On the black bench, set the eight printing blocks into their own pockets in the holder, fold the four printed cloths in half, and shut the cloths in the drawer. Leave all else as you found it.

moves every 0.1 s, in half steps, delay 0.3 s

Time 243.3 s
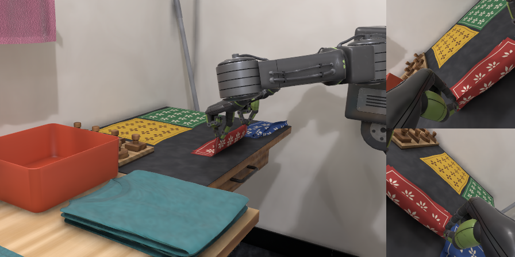C516 R550591605492600505409490539000t514538624i517551624m507545563r490543556l478542551e631540649 L523591560492600505579510440000t516464624i517449624m507455563r490457556l478458551e527531469

R528528485502500502500 L526526485
R526524487502500502500 L524524487502500502500
R522520488502500502500 L522520488502500502500
R517516490 L517516490
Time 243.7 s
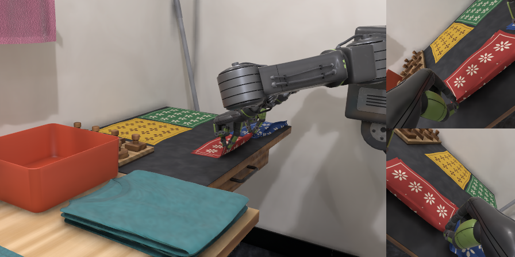C516 R556597602489599506409488539000t514538624i517551624m507545563r490543556l478542551e633544648 L529597557489599506579512440000t516464624i517449624m507455563r490457556l478458551e528535468

R513512491 L513510493
L509506495
L504500498
hold
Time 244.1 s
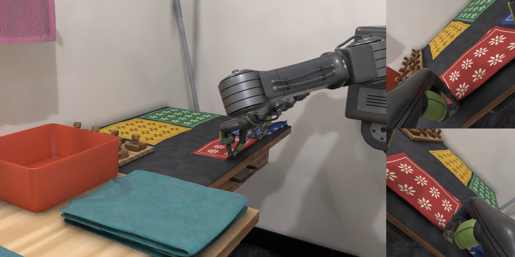C516 R560601599488599507409486539000t514538624i517551624m507545563r490543556l478542551e635548648 L532601554488599507579514440000t516464624i517449624m507455563r490457556l478458551e529539467

hold
R502498500502500502500t503513495i502490496m500500501 L502498500502500502500t501487495i502511495m500500501
Rt502500499i500503500m500500502r500499502l501499503 Lt500499499i500497500m500500502r500502503l500500502
R502498498500500500500t501485500i498518501m500499506r500498507l501497505 L504498498500500500500t499513500i498481501m500501506r500501505l501503505
Rt501480501i498523502m499499510r500498505l500498504 Lt499518501i498476501m499502509r500502506l501502504
